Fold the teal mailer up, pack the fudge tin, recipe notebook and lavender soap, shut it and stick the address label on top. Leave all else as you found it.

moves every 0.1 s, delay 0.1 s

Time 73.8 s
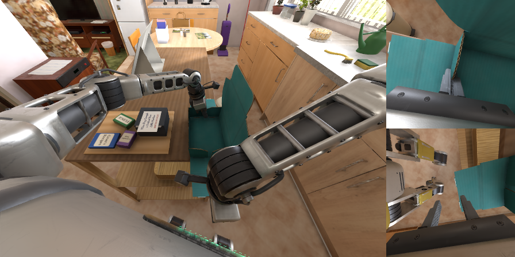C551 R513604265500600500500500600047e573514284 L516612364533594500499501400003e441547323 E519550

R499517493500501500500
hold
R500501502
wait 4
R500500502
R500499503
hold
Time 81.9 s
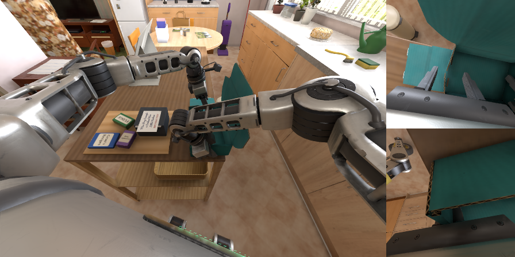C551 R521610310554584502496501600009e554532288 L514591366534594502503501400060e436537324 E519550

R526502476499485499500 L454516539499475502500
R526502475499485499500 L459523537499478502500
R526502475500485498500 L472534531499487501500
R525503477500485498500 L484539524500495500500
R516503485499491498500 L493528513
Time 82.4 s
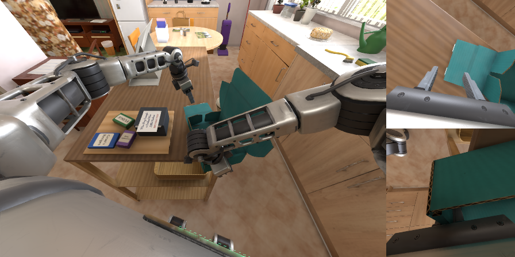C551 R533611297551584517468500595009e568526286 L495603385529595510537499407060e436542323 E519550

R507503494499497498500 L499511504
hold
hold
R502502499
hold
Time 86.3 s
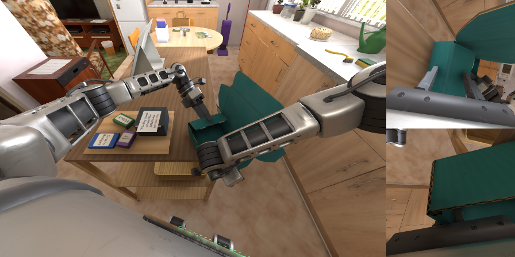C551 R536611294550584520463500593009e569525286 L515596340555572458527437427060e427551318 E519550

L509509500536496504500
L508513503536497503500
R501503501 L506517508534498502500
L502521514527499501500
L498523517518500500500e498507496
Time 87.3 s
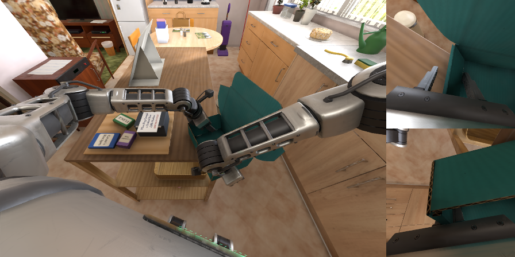C551 R536611294550585519463501593009e569525286 L519607345552582524535505406060e420551316 E519550

L500502504502500500460
L500501503502500500460
L500500504503500501483
L500498504508500502500
L501498503511500503500
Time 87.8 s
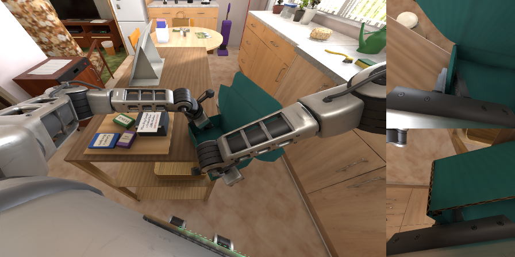C551 R536611294550584520463500593009e569525286 L519606346550582527535509407017e421551316 E519550

L501500503509500503500
L501504502
L501511502499499499500
L500517502496499498500
L500523502497500498500
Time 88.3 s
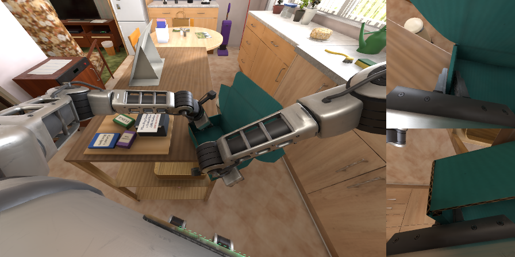C551 R536611294550585519464501593009e569525286 L519607346549582530535513407016e422552316 E519550

L499529502498500499500
L499530502
L499527501499500499500
L500513500496500496500
L501502498492500494500
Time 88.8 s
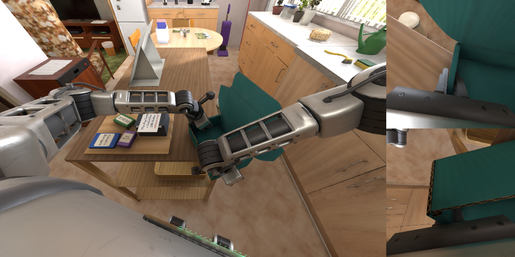C551 R536611295550585519464500593009e569526287 L519609347549583526535509407013e422552317 E519550

L502499498494501494500
hold
R501503501
hold
L501498500501501497540
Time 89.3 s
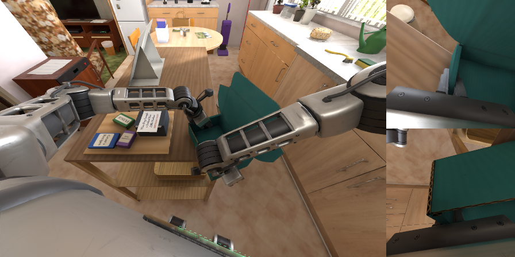C551 R536611294550584519464501593009e569525286 L518608346552583520536500407010e421551316 E519550

L501482500501501497540
L502463500500501498540e494483504
L501453501500500499540e495476506
R501502501499499498500 L496454501500500499533e493479503
R503502507499493498500 L476462502
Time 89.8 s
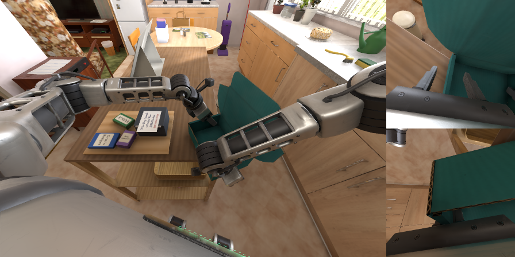C551 R536611294550584520463500593009e569525286 L519592346553582521536500407083e418543318 E519550

R505501514499487498500 L454470504
R506500517499485498500 L443474505500501500500
R507500518499484499500 L441476504500502501500
R507500519500484499500 L440481504500507503500
R506500519501485499500 L439486504500513505500
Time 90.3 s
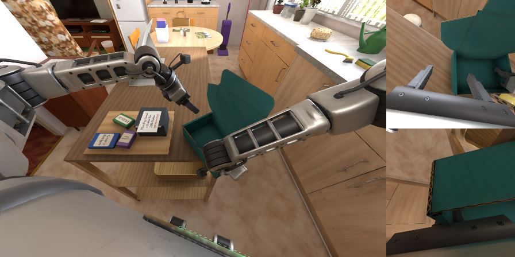C551 R539611302544584531441501581009e573521285 L493577348553582520534501406083e396534305 E519550

R504500520501485499500 L437493503500521508500
R504500521500485499500 L435500502500528511500
R502500521500484499500 L434504501500532513500
R502500521501484499500 L434506502501533513500
R501500522501485499500 L433508502501532513500
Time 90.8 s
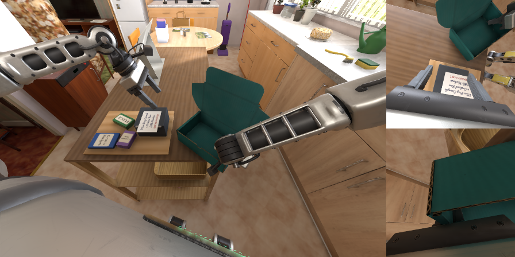C551 R540611313533584543420501560009e577517283 L458575349542591499488504401083e387530296 E519550

R500501522500485500500e508500497 L435512502500530512500
R499501522500485500500e512505496 L443520503500522509500
R499501522501484500500e511506496 L452527503500513506500
R498501522501484500500e510507496 L459533502
R498501521501486499500e510508496 L467533502
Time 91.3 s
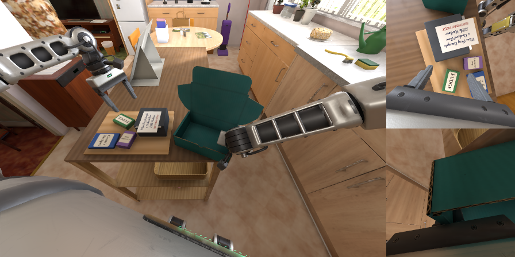C551 R540611324519584551406501534009e583518281 L428585351524596487450501413083e385531292 E519550

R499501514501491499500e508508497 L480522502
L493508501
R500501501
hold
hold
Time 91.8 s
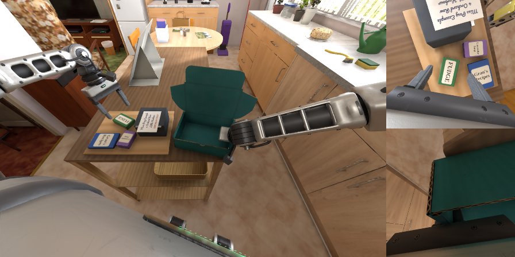C551 R540611329514584553403501523009e585519280 L421592352524596486450500413083e384531291 E519550

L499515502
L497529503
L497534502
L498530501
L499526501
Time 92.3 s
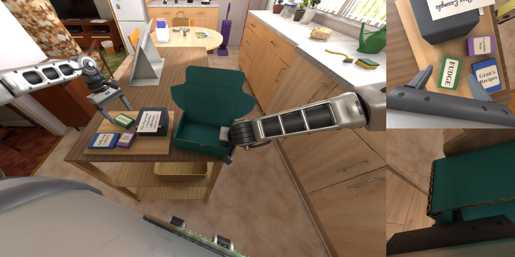C551 R540611329514584552403501523009e585519280 L420603352524596486450500413083e386534293 E519550

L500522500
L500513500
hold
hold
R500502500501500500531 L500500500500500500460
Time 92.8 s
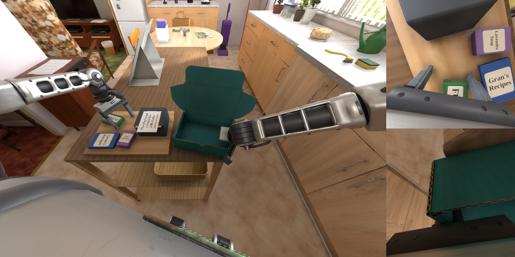C551 R540611329514584553403501523009e585519280 L420611352524596486450500413083e387536294 E519550

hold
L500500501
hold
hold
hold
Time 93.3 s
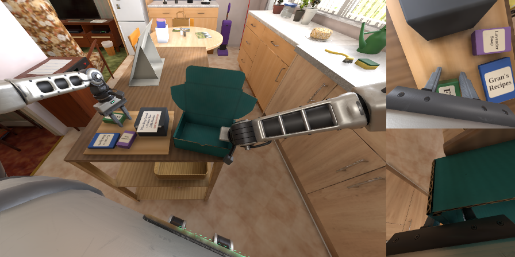C551 R540610329513584553403501523040e585519280 L420611353524596486450500413043e387536294 E519550

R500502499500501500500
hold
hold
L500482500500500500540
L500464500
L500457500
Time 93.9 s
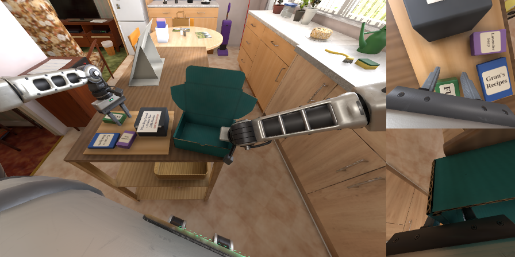C551 R540610329513584553403501523040e585519280 L420603353524596487450500413081e385534293 E519550

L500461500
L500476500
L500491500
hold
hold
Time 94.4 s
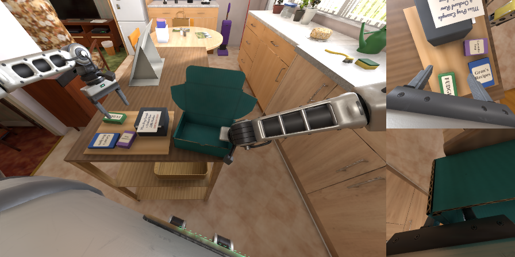C551 R540610329514584553403501523040e585519280 L420592352524596487450500413083e384532292 E519550

hold
L482488508500486500500
L465478515500473500500
L465494514500477500500
L476517509500489500500
L488518505500496500500
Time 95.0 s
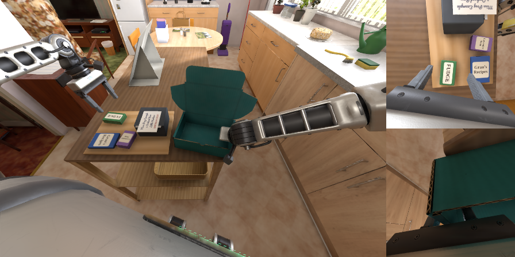C551 R540610329514584553403501523040e585519280 L408589358527596494476500403083e383531290 E519550

L496508501
hold
L500500500
hold
hold
L500515500500498500500e500499501
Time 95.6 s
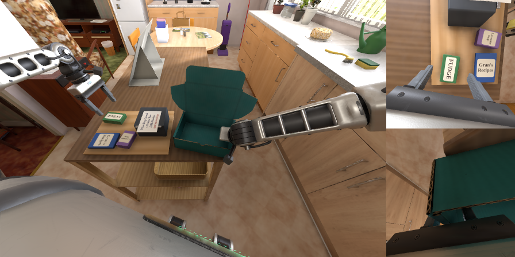C551 R540610329514584553403501523040e585519280 L406592358527596494478500402083e383531290 E519550

L500530500500497500500
L500533500500497500500
L501530499
L501526500500499500500
L500522500
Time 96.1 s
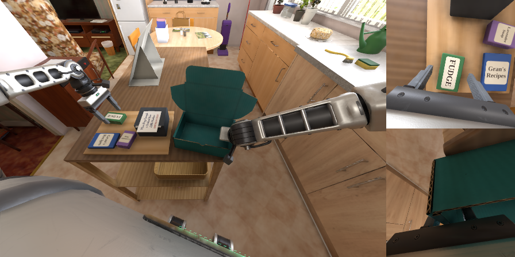C551 R540610329514584553403501523040e585519280 L406608358527596495482500402083e385534292 E519550

L499513500
L500504500
hold
hold
L500501500500500500460
hold
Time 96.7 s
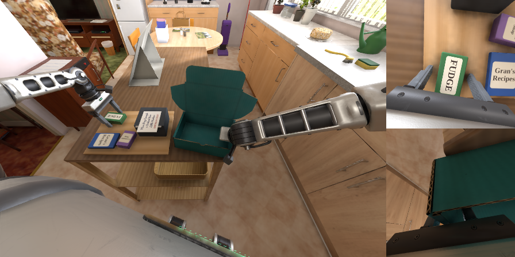C551 R540610329514584553403501523040e585519280 L406611358527596495483500402080e385535292 E519550

L500500500
hold
L501500501
hold
hold
hold
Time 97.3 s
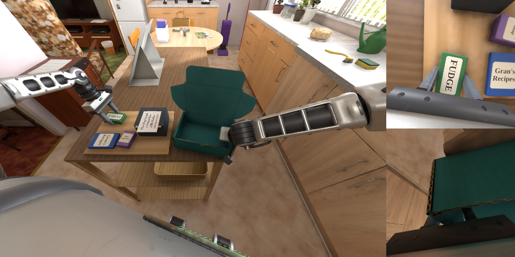C551 R540610329514584553403501523040e585519280 L406611358527596495483500402055e385535293 E519550

R499484497 L500476500
R498465495 L501452500
R499456495501504503500 L503441498500497501500
R500460495500508508500 L510446495499493501500
R502472498500515517500 L528462490499481502500
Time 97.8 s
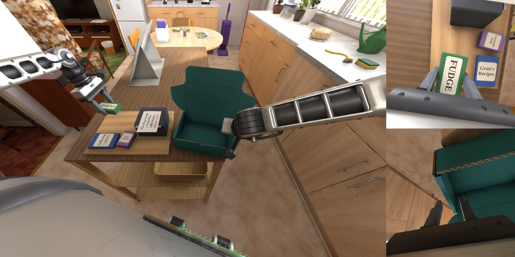C551 R539594327512584552404496529040e589509275 L408589357526596496487500401055e382529288 E519550

R503484500500521523500 L546478484499469504500
R504492501500524525500 L555489481499464504500
R504494502499524525500 L556497480499463503500
R504494502497522524500e521509484 L555501480500463501500
R504494502496522523500e518506485 L554500481501463500500
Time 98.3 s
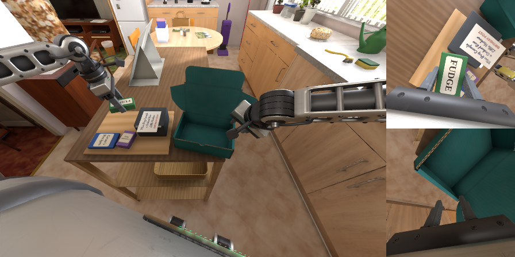C551 R541588327495587550435459564040e602513266 L435583347518598510549500413055e380528285 E519550

R503493501496522523500 L553500481502463499500
R503494501495521522500 L553500481502464498500e515506525
R504494502494521522500 L553500481503465497500
R504493502493523524500 L556500483503469497500
R504492502491524526500 L561503483502475497500
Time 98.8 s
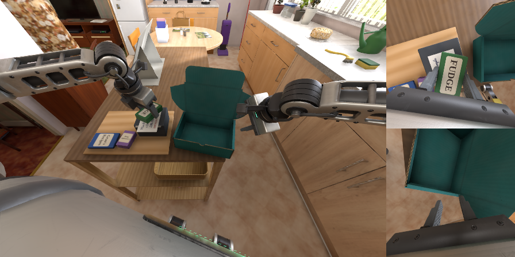C551 R543584328477585547488450586040e610519259 L465583337510597524591501459055e391532300 E519550

R504492502489524526500 L565503486501484498500
R504492502488524526500 L565504489500492499500e561511542
R504491502487524526500 L565504490
R505491502485524526500 L565504490
R505491501484523525500 L565505490
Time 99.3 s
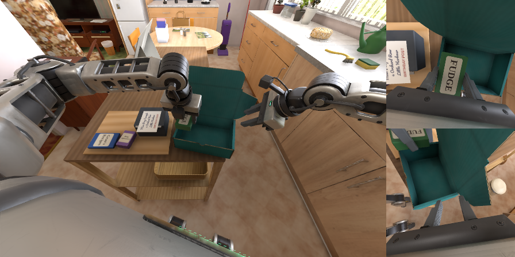C551 R546580329456579542548481586040e615525251 L500585330507596526596500474055e424539320 E519550

R504491501483522525500 L564506491
R504491501482522525500 L553517493
R504491502482521524500e505505491 L538531496
R503494502488514516500 L520542499
R501497501495505506500 L507546501
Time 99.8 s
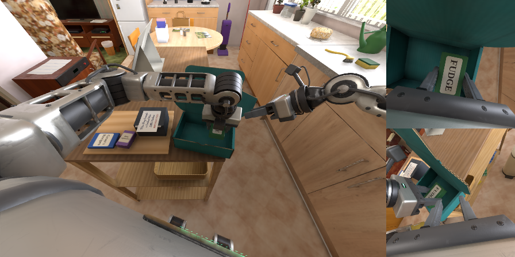C551 R548575330440570540574528562040e617527247 L524595327507596526596500474055e447544323 E519550

L501541502
L499532501
L499518500
L499507500
hold
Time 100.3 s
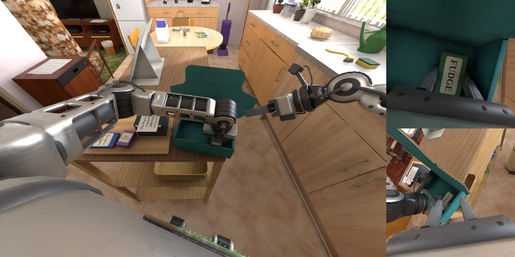C551 R548574330439569539574531560040e618528247 L524611327508596526596500473055e449553320 E519550

L499500500500499500500
L500499500
L500499500
Le501495501
hold
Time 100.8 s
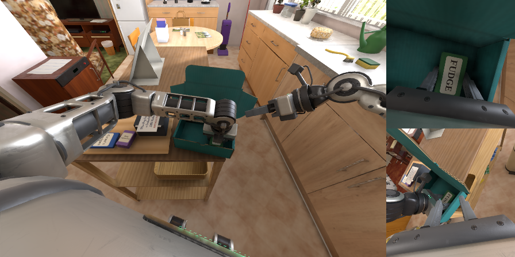C551 R548575330439569539574531560040e618528247 L524612327507596526597500474055e449553320 E519550

L500500500501500500512
L500500500
hold
hold
R500499500496503504500 L500491499
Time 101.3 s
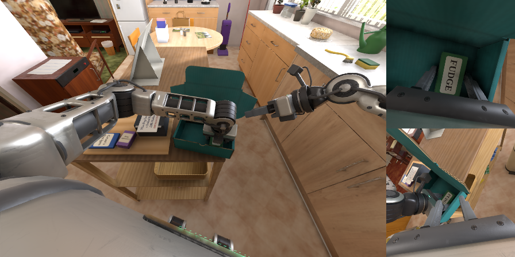C551 R548575330439569539574531560040e618528247 L524612327507596527597500474067e449552320 E519550

R502495501487510514500 L500470498
R505491501480517522500 L497453498
R506490502476519524500 L491448498
R505490502475518524500 L478454501
R504489502475517524500 L458469505
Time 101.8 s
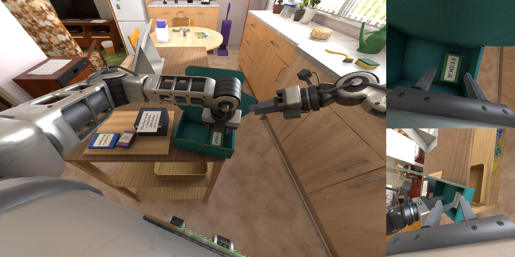C551 R550571331426557535566572521040e618531245 L520590327508596527597500474067e444543323 E519550

R505489502474516524500 L441483508
R505489502472514524500 L434492510
R506490502471513523500 L433496510499500501500
R506490502471512522500 L433497510
R505489502470511522500 L432496508499503501500
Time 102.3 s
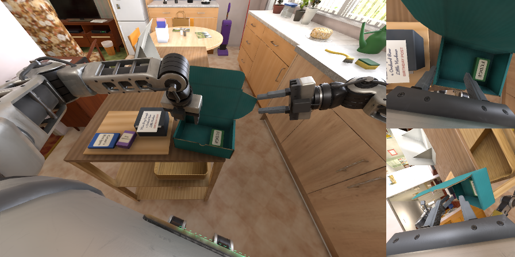C551 R553565332414539532526589463040e618535245 L486584332507596527597500474067e410538314 E519550

R505489502470510522500 L432497505498510501500
R506489502469508522500 L435498502498519502500
R506490502469507521500e498498504 L441499497497530502500
R506490502469505520500 L445500493497537502500
R506490501470504519500 L447500492498538501500
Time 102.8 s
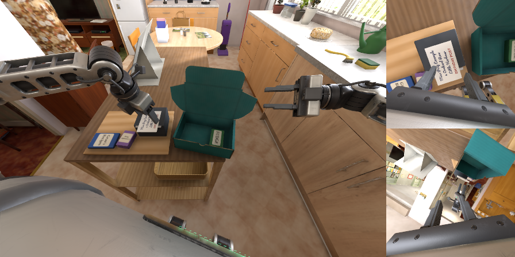C551 R556559333406519528486555418040e617535247 L452583332515597518577500437067e381528287 E519550

R506491501470503519500 L448499493499538500500
R506490502470502519500 L449499493500538499500
R506490503471501518500 L449500492500538498500e490489464
R505494502480500512500 L447504492501537498500e493495469
R502498500 L447509492502533497500e496495475
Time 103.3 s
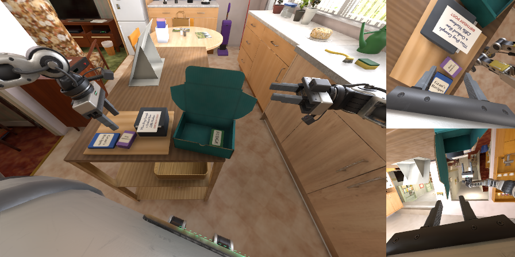C551 R560554334403502526474502403040e616536249 L424583328525597504519499402067e373521265 E519550

R500500500499500501500 L453518493501522498500
R500500500 L462525495500511499500
L477520498
L490509499
hold
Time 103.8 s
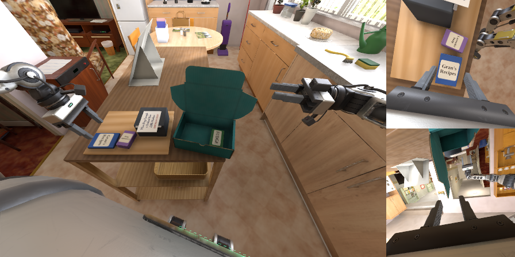C551 R560554334403501526474501403040e616537249 L407592326528596499498500400067e373519260 E519550

hold
hold
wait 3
R500500498
hold
hold
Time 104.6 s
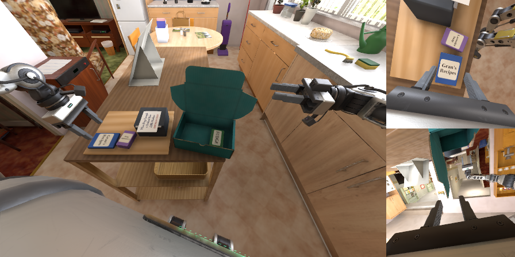C551 R560554333403501526474501403040e616536249 L407592326528596499498500400067e373519260 E519550

hold
L501521501500500500536
L502542502
R500500500 L501545501
L500535500
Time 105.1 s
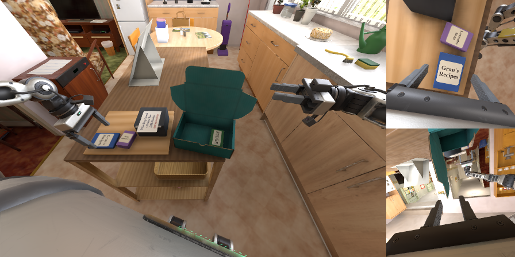C551 R560554333403501526474501403040e616536248 L408606327528596499498499400103e373521265 E519550

L500519499
L500506500
hold
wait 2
L500499500500500500460
hold
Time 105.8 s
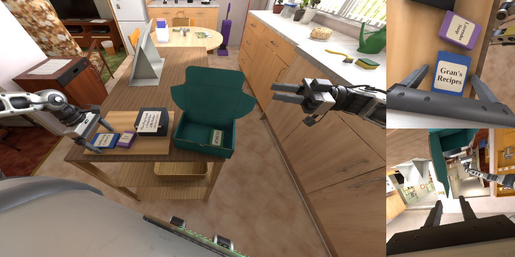C551 R560554333403501526474501403040e616536249 L408611327528596499498500400101e374522267 E519550

hold
hold
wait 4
L501475500
L501451500
L504442500500497501500e497496480
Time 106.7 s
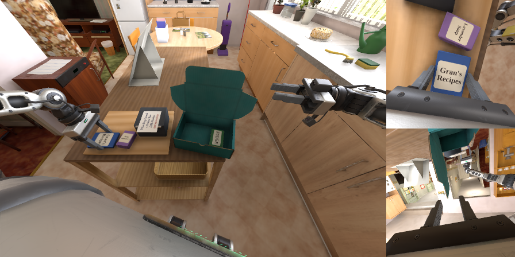C551 R560554333403501526474501403040e616536248 L408603327528596499498500400074e373520263 E519550

L511447501500493501500
L529463504499482502500
L546480506498471503500
L554491507498466503500
L555497507500465502500
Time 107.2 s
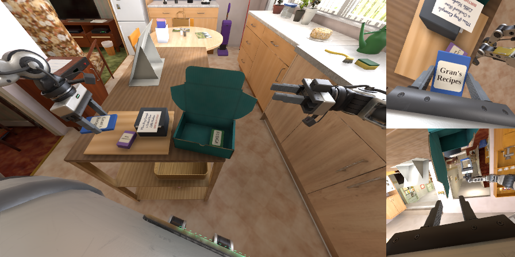C551 R560554333403501526474501403040e616537249 L422583328523597506530499405074e373521265 E519550

L555500507500465501500
L555500507501465500500
L556500508502464500500
L560501507503463499500
L565501507503464497500e544520563
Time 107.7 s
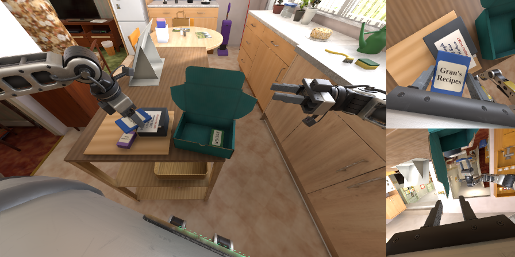C551 R560554333403501526474501403040e616536249 L453583332512597520582502443074e384530291 E519550

L567502505503472497500e553519560
L566504502502483498500e560518552
L566507498501492499500e562516543
L564509496
R500500500 L553520497
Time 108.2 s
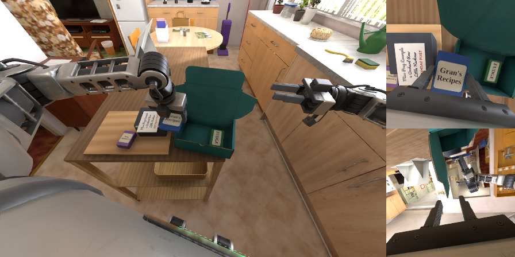C551 R560554333403501526474501403040e616536249 L489586333506596527597500475074e416539317 E519550

L538533499500500499500
L521543500
L508546501
L501541501
L498532500
